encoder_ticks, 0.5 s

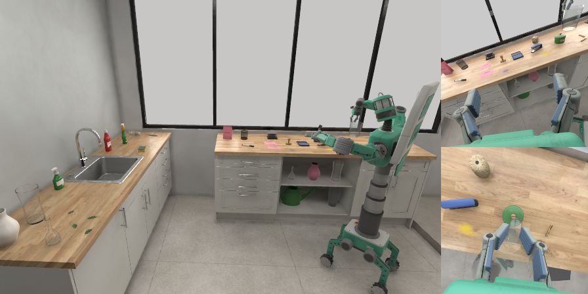R joints 159 69 32 93 96 89 60, 474 -613 1191, 20 -20 -96, -72 -69 -1, 23. L joints 148 69 35 126 -29 -13 130, 492 229 1209, 53 -79 -32, -83 -55 -4, 116. Torso joints 362. Base. Camera -391 2204 1874, 66 -66 -35, -70 -71 1
3859,2828,2413,3108,3145,3063,2729,23,3729,2829,2448,3478,1717,1904,3523,116,362,0,0,2048

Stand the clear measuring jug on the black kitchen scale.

3858,2826,2414,3107,3148,3064,2730,0,3728,2831,2449,3477,1717,1902,3521,116,362,-88,-106,2033
